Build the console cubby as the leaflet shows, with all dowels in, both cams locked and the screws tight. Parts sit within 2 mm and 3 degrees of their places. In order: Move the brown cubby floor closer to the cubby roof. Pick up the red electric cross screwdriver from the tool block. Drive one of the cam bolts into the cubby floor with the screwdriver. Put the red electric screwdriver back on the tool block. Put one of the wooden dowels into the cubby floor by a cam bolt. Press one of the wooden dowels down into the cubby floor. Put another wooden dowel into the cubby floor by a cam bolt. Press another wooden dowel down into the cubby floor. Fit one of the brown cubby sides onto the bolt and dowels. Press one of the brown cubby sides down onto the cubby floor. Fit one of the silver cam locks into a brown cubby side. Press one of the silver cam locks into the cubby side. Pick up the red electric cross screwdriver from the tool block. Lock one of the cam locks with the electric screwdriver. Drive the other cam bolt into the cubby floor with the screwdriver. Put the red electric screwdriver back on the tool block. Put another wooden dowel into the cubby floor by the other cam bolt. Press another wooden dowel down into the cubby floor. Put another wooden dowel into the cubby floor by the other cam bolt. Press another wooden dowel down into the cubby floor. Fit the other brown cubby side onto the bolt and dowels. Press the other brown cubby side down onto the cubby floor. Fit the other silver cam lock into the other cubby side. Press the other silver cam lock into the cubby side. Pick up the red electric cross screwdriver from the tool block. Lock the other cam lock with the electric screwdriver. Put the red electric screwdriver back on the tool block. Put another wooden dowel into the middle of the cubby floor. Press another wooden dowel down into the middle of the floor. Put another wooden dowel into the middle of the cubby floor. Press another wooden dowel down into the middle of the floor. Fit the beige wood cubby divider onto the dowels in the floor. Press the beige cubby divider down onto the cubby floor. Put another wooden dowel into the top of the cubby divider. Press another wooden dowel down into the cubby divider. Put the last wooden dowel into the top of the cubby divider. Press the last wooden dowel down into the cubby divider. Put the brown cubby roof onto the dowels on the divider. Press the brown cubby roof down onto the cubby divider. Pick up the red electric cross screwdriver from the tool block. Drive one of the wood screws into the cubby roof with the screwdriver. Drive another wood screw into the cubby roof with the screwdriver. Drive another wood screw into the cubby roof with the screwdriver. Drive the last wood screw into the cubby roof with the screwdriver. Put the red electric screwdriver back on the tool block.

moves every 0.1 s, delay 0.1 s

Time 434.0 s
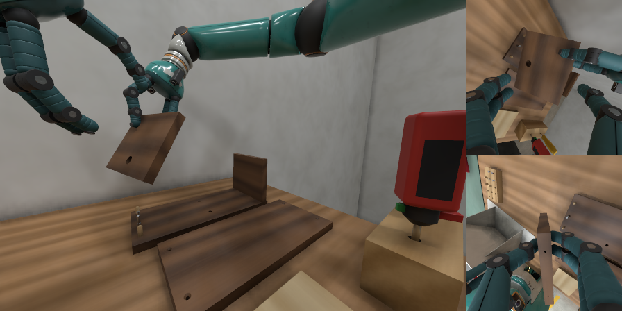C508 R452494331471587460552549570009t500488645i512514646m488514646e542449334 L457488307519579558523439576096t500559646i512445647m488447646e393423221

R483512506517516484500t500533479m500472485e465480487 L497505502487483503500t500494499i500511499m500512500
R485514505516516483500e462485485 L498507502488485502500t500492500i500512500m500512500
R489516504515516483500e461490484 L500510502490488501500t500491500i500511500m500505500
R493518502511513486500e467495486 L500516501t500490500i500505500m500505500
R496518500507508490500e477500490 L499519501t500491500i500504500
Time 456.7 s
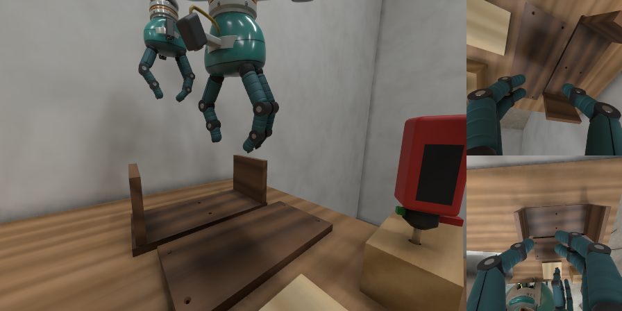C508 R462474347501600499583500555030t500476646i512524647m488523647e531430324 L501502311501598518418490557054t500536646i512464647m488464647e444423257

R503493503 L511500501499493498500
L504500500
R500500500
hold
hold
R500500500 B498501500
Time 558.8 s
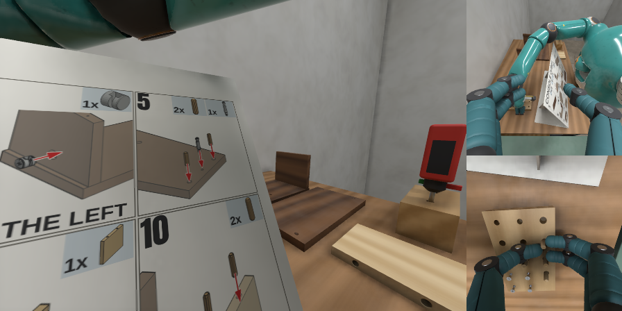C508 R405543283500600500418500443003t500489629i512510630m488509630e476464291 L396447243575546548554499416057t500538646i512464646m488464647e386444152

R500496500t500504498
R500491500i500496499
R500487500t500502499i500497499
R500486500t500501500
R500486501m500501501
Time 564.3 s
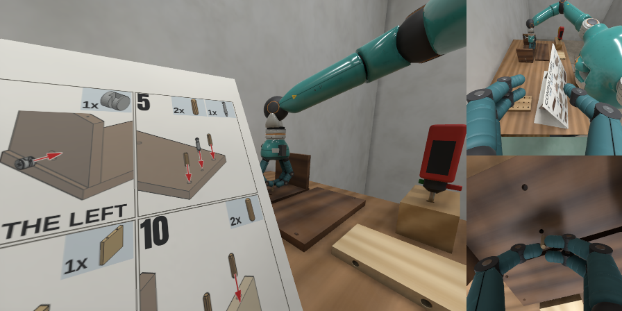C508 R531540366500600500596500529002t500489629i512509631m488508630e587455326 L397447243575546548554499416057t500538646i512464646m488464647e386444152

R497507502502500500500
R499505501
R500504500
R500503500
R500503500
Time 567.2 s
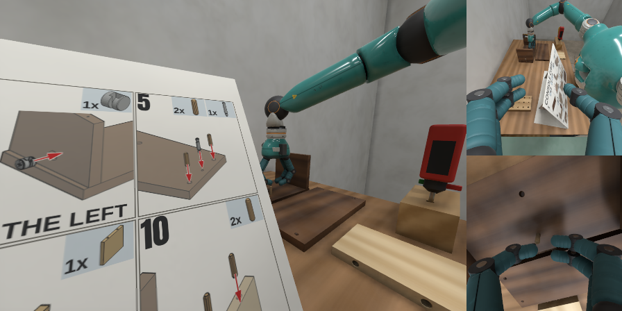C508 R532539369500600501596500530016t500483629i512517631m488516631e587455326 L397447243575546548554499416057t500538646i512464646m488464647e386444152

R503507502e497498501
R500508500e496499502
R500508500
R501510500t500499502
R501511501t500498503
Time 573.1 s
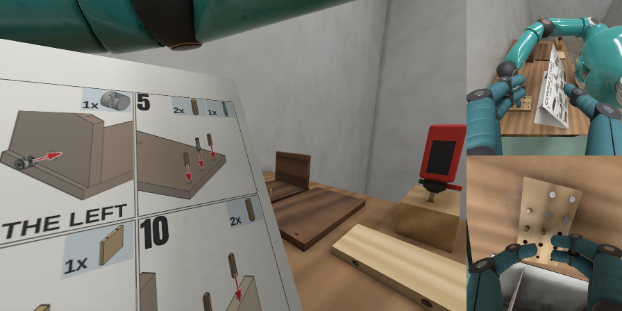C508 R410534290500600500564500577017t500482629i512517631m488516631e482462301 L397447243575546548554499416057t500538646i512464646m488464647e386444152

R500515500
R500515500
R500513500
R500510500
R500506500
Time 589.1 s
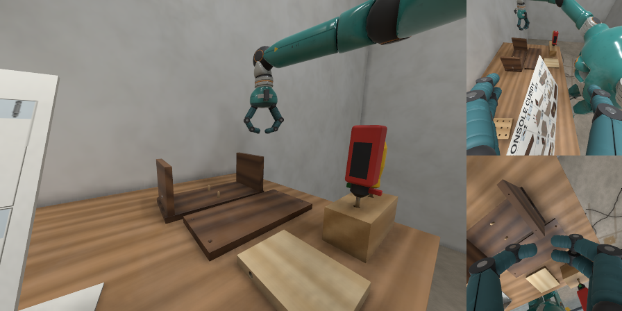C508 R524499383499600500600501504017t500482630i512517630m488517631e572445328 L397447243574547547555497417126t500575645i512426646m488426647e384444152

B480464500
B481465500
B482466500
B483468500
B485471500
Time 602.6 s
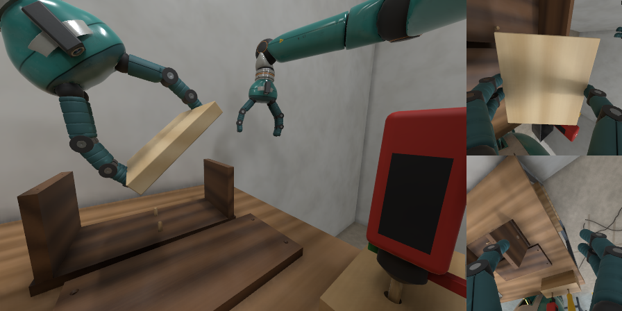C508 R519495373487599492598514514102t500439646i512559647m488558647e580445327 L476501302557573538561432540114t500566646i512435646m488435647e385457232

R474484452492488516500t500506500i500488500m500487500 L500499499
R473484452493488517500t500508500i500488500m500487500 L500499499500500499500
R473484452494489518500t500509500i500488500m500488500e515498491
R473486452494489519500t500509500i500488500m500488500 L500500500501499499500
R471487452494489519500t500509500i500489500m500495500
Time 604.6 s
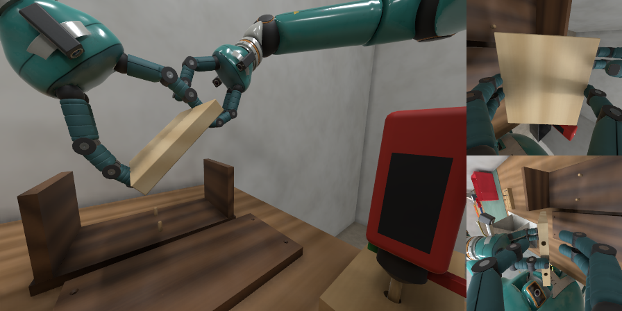C508 R482488320441570460558571539043t500469646i512530646m488530646e589447323 L476501302559571539559429539114t500566646i512435646m488435647e384459231

R489513492e492502505
R491512493500500500500
R493509495
R496504497 L500499500501500500500
R499502499
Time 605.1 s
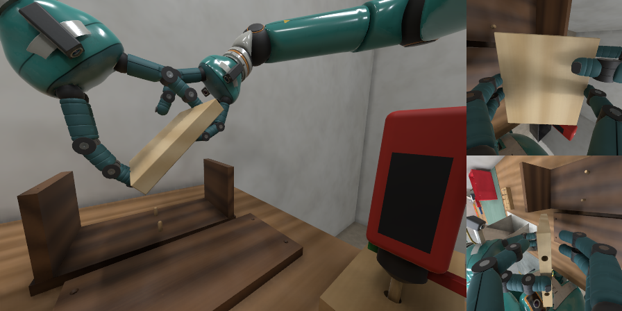C508 R476494316441570460558572539043t500469646i512530646m488530646e584448325 L476501302559571539559429539114t500566646i512435646m488435647e384459231

hold
R500500500t500505500i500496500m500496500
Ri500495500 Lt500477503i500523503
Rt500505500m500496500
Rt500505500i500495500m500496500
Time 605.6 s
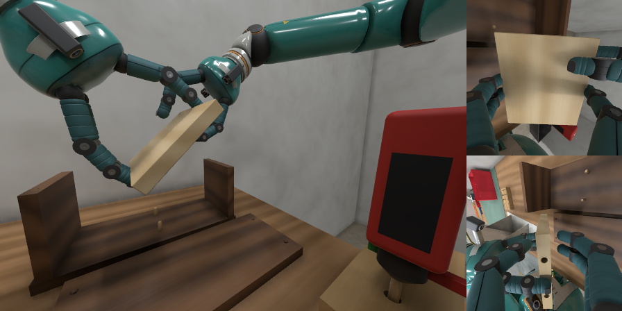C508 R476494316440570460558572539036t500473646i512526646m488527646e584448326 L476501302559571540559429539114t500566646i512436647m488435647e384459231

Rt500505500i500495500m500496500
Rt500505500m500496500
Rt500505500i500496500m500496500
Rt500505500i500496500m500496500
Rt500505500i500496500m500496500
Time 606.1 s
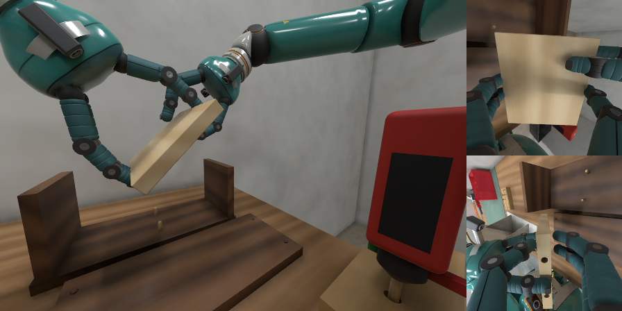C508 R476494316440570460558572539022t500481646i512520646m488521646e584448326 L476501302559571540559429539114t500567646i512436647m488436647e384459231

Rt500505500i500496500m500496500
Rt500505500i500496500m500496500
Rt500505500i500496500m500496500
Rt500500499i500501500m500496501
Rt500507497i500495498m500496499
Rt500521489i500484493m500486494
Rt500533480i500475488m500477488
Rt500535477i500472486m500474486
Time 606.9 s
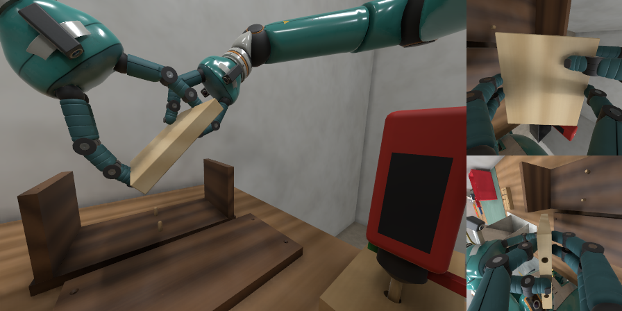C508 R476494316440570460558572539010t500487645i512515646m488515646e584448326 L476501302559571540559429539114t500567646i512436647m488436647e384459231

Rt500534478 Lt500482503i500517503m500513503
Lt500494501i500506501m500504501
Lt500501500i500499500m500499500
Lt500502500i500498500m500498500
Lt500503500i500497500m500497500
Lt500503500i500496500m500496500
Lt500506500i500493500m500494500
Lt500504500m500495500
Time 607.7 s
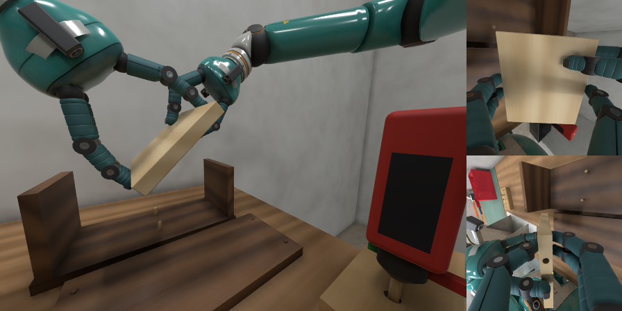C508 R476494316441570460558572539009t500488645i512515646m488515646e584448326 L476501302559571540559429539123t500571645i512431646m488431647e384459231

hold
hold
L499500499
L497497498
L495494496
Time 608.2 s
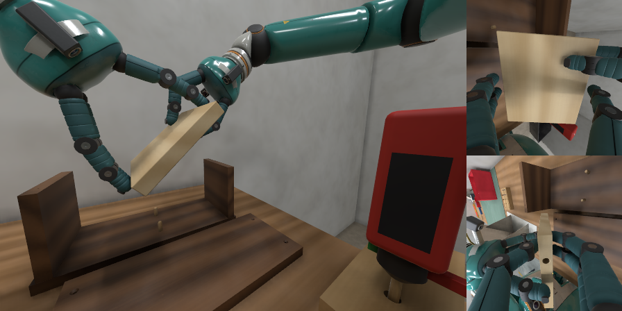C508 R476494316440570460558572539009t500488645i512515646m488515646e584448326 L476501302559571540559429539126t500575645i512426646m488426646e384459231

L491489493
L488485491
Rt500533479m500473486 L486483490
L487483490
L490487493
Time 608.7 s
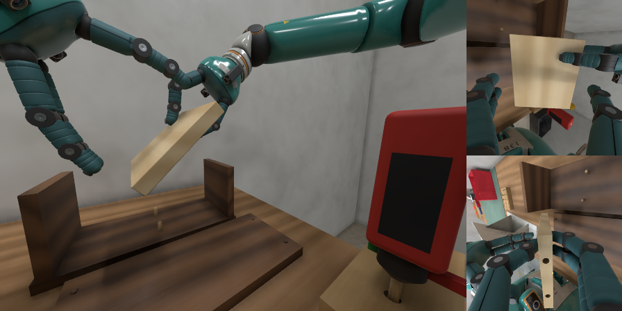C508 R476494316440570460558572539009t500488645i512515646m488515646e584448326 L470494298559570540559429539126t500575645i512426646m488426646e381456225

L493492496
L496496498
hold
hold
hold
R497500503501500497500 L498501505t500491500i500509500m500509500
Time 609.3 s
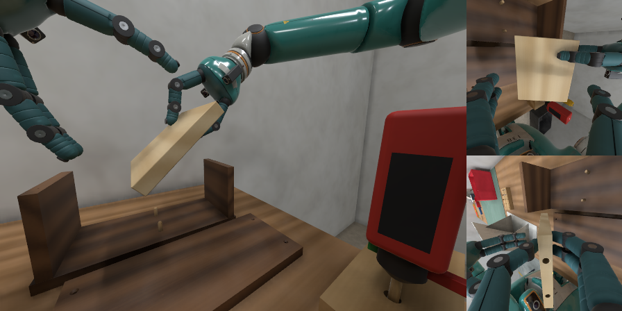C508 R476494316440570460558572539009t500488645i512515646m488515646e584448326 L467490296559571540559429539126t500575645i512426646m488426646e379455221

R492502507504500494500 L494501511499499500500t500487500i500513500m500512500
R482505514508500488500 L491500516496495502500t500488500i500512500m500511500
R474507521511501483500 L489500520493490506500t500491500i500511500m500511500
R467510527513501479500 L489500522490485510500t500494500i500512500m500511500e516475520
R463513531515501476500 L490501521487481512500t500495500i500511500m500511500
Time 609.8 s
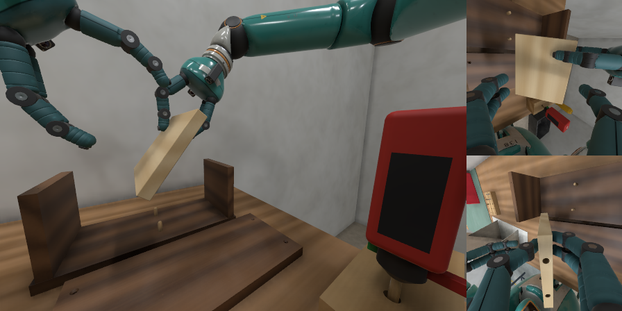C508 R470497322453583469569556546009t500488645i512515646m488515646e570445330 L464491303553575540558434547103t500561646i512441647m488440647e382453225

R462516530516501475500e416487498 L491502520488479512500t500495500i500511500m500511500
R465520527516501476500e418492490 L491507519490480512500t500493500i500512500m500511500
R476524519513501480500 L492517516494487508500t500492500i500512500m500511500
R487526510510501485500 L494525511t500491500i500505500m500510500
R495521504506500493500 L497522505t500491500i500505500m500505500
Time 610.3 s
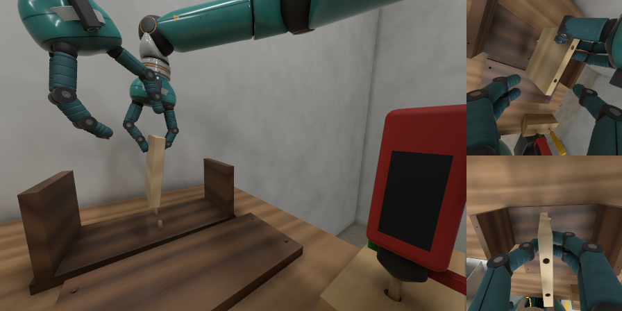C508 R453507338493600493584509553009t500488645i512515646m488515646e529441329 L458495314524590536549457576076t500551646i512459647m488458647e393442238

R499516501502500498500t500532480m500472485 L500515501t500491500i500504500m500504500
R501508500 L501508500t500491500
Lt500499500i500504500m500505500
Lt500492499i500509499m500509499
R500500500 Lt500497499i500502499m500502499
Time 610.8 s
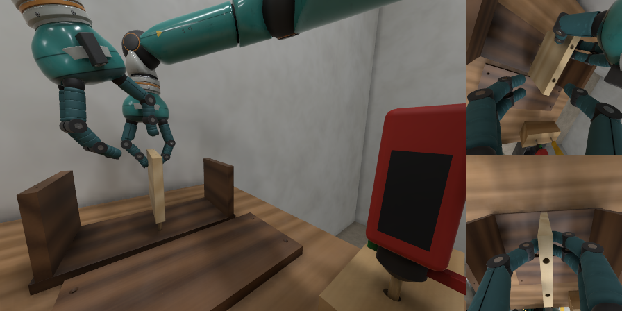C508 R451514339500600498585501553009t500488645i512515646m488515646e524444328 L457502315523590536549457576057t500539646i512465647m488465647e393446239

Lt500498500i500498500m500497500
R500501500499499499500
R500502499498499498500
R499504499
R500506500 Li500499500
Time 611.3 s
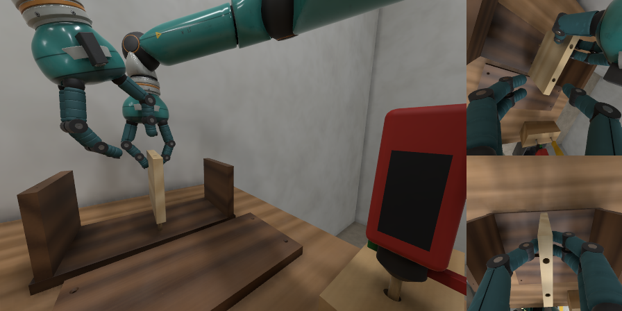C508 R451515339501600497584501554009t500488645i512515646m488515646e523444328 L457502315523590536549457576054t500536646i512466647m488465647e393446239

R500504500
hold
hold
hold
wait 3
R500501499500500499500
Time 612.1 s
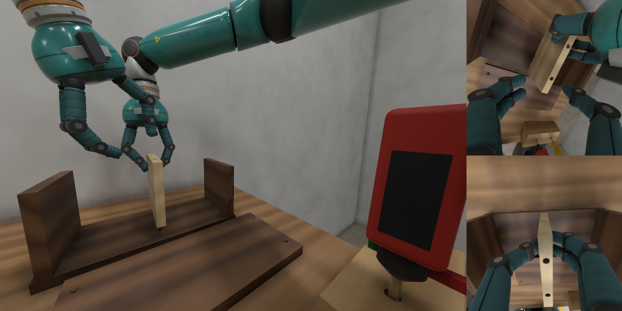C508 R451516339502600497584500554009t500488645i512515646m488515646e522445328 L457502315523590536549457576054t500536646i512465647m488465647e393446239

R500503499
R500505500
R500505500
R500506500
R500506500
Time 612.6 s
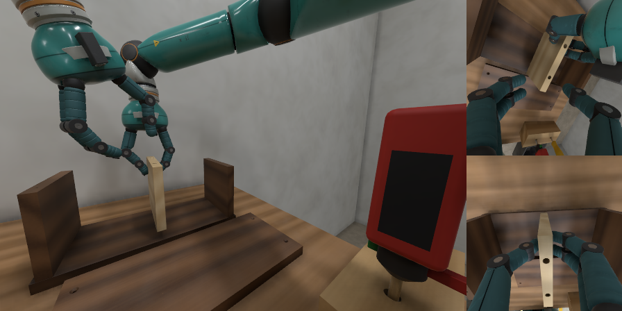C508 R451519338502600497584500554009t500488645i512515646m488515646e522446328 L457502315523590536549457576054t500536646i512465647m488465647e393446239

R500506500
R500507500
R500508499
R501509499
Rm500471484
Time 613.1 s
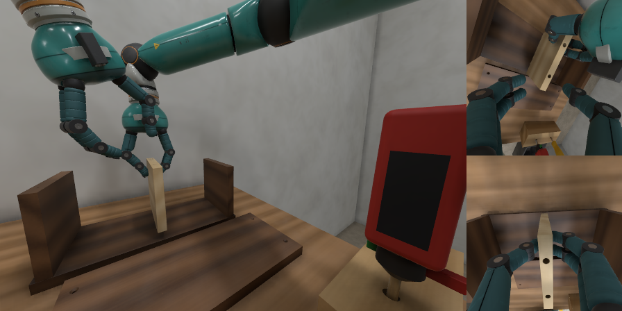C508 R451520339502600497584500554009t500489644i512515646m488515646e521447328 L457502315523590536549457576054t500536646i512465647m488465647e392446239

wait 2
R500506499t500517492i500486495m500485494 L500502501
R500504499t500501500i500499500m500499500 L500505501
R500502499t500499500i500501500m500501500 L501507500
R500500500t500497500i500502500m500502500 L501508500
R499499500t500497500i500503500m500503500 L501509500
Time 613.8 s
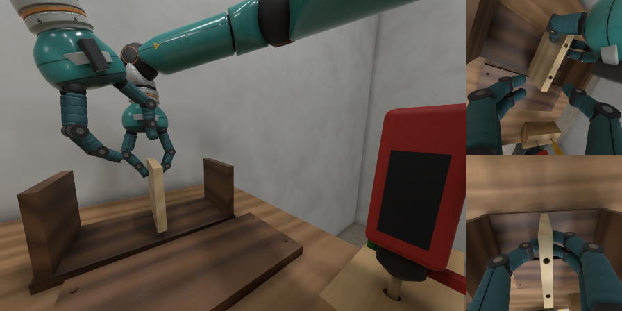C508 R451520339502600497584500554012t500487645i512517646m488517646e521447328 L458504315523590536549457576054t500536646i512465647m488465647e393447239

R499500500t500490500i500507500m500507500 L502511499e501502502
R501505499501500501500i500507500m500507500 L502511499e501502502
R502510499i500504500m500504500 L501510500e501503502
R503517499501500502500i500501500m500501500 L500510500
R501522498502500502500 L500509501
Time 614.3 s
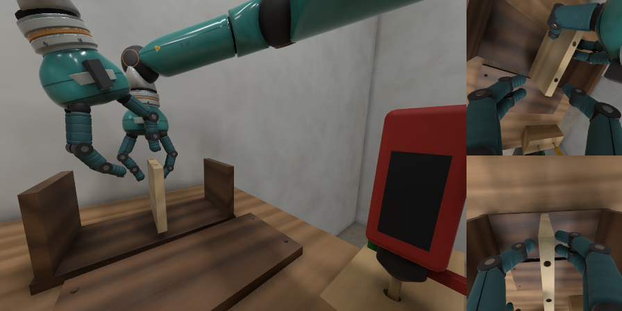C508 R451522338502600498584500554030t500477645i512524646m488524646e522448329 L458510315523591536549458576054t500536646i512465647m488465647e393449240

R502527499501501501500t500499500 L500510500
R500522500 L500506500
R501518500 L500505500
R500513500 L500505500
R500508500 L500505500
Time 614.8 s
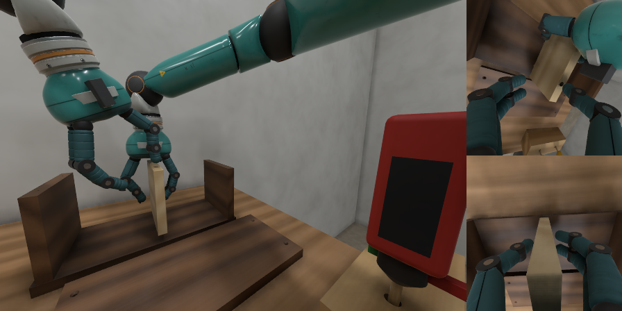C508 R452534338500600499585501553031t500476645i512524646m488524646e522453330 L459515315523590536549457576054t500536646i512465647m488465647e393452241

R500505500 L500505500
R500505500 L500506500
R500507500 L500507500
R500510500 L500509500
R500513500 L500512500
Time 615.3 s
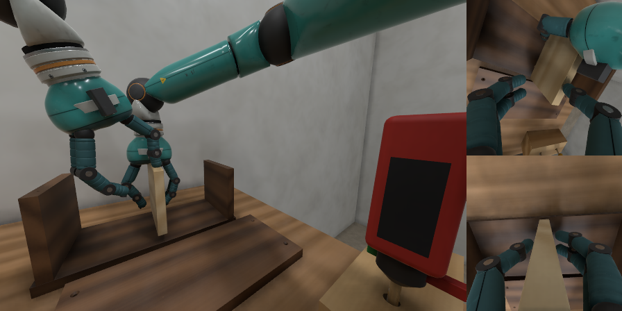C508 R452537338499600500585501553031t500475645i512524646m488524646e522455330 L459517315523590536549457576055t500537645i512465647m488465647e392453241

R501515500 L500513500t500499500
R501517499 L500515501498501501500
R501519499 L500517501
R501522500 L500520501t500497501
R502525500 L500523501
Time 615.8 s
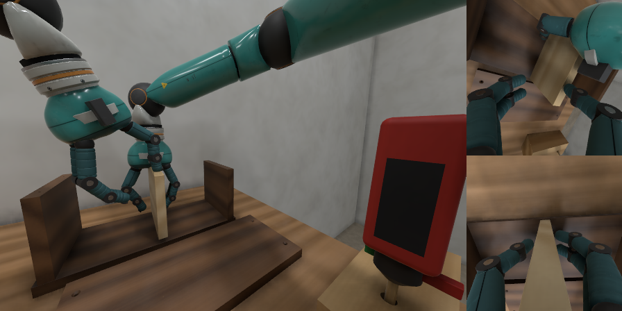C508 R451539339498600500585502553031t500475645i512524646m488524646e522457331 L458520315524589539549455575056t500538645i512465647m488465647e391456241

R502528499 L500526502t500495501
R502529499 L500527502
R499503504499500500500t500499500m500501500 L499502504499500500500t500494502
R499503504 Lt500493502
Lt500492501
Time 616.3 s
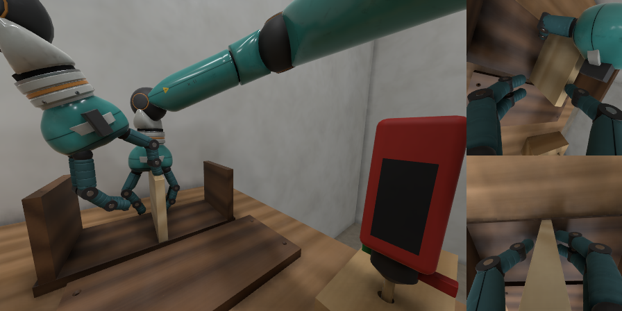C508 R451540339496600498585504553031t500475645i512524646m488524646e522458332 L458522315526587542547451573057t500540645i512465647m488465647e389458240

hold
L499505501
Rt500501500m500499500
R501504500t500502500i500498500m500498500 L499504501t500498500
R502504499t500500501i500500501m500499500 L499503500
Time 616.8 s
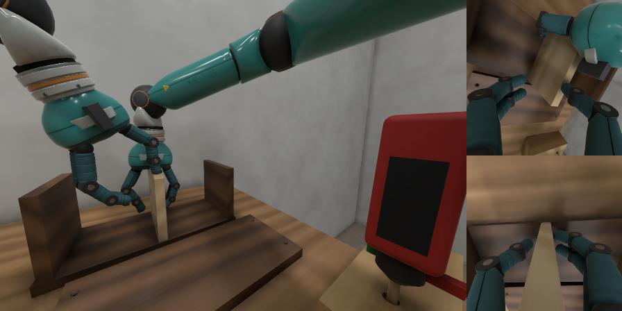C508 R451540339496600499585504553032t500475645i512524646m488524646e522457331 L458521315526587541548452573052t500535646i512465647m488465647e390457240

R503503498 L499501500
R504502498 L499499499t500499500
R504498498i500500499 L499497499
R503493499t500501499i500499499 L500495500
R500483500 L500492501500500500500t500501499
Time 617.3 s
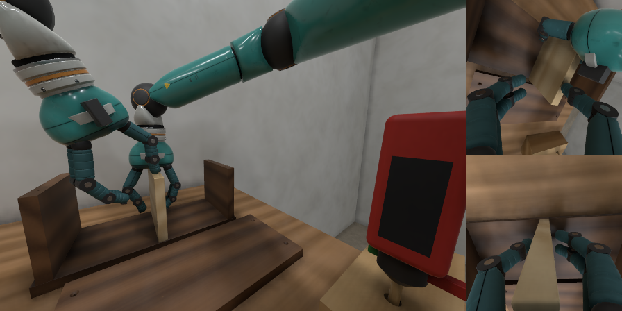C508 R452539338497600499585503553031t500475646i512524647m488524646e523457331 L458520315525588540548453574052t500534646i512465647m488465647e391456239

R499473501 L501490500t500502499
R500467500 L500487500
R499463500 L500485500
R499463500 L500486500
R499466500e501482496 L500488500
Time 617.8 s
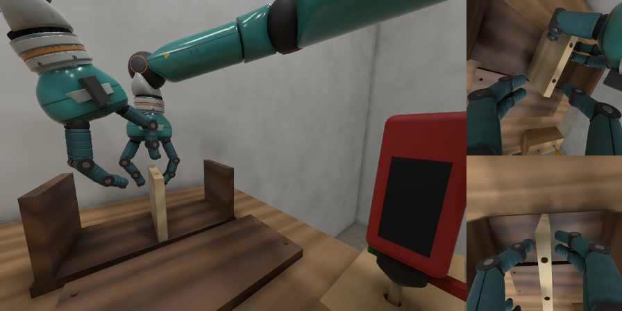C508 R452522338496600499585504553030t500476645i512523646m488524646e526449330 L458513315525588540548453574054t500536645i512465647m488465647e391453239

R500474500e501485495 L500491500
R500483500 L500493501
R500493501 L500496500
hold
R500500500
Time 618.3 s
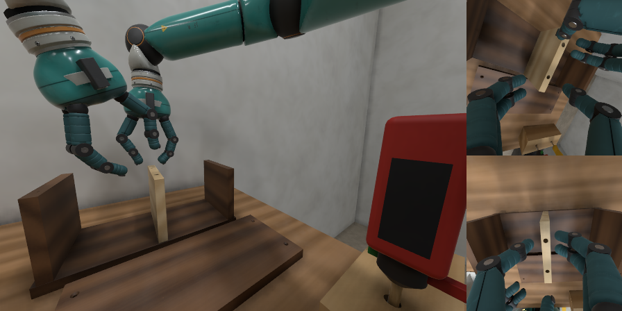C508 R452512338497600499585504553030t500476645i512523646m488524646e527443328 L458509315525588540548453574054t500536645i512465647m488465647e391451238

hold
hold
hold
hold
R500502501 L500501500
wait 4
Re498487494
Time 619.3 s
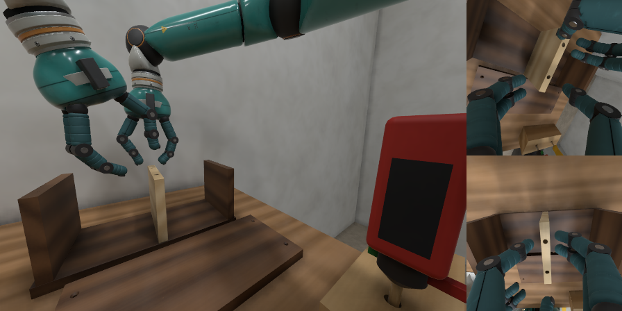C508 R452512338497600499585503553030t500476645i512523646m488524646e526443328 L458509315525588540548453574054t500536645i512465647m488465647e391451238

Re493478489
Re491477487
R501503499500500499500e492482488
Re492479486
R501500500e491480485
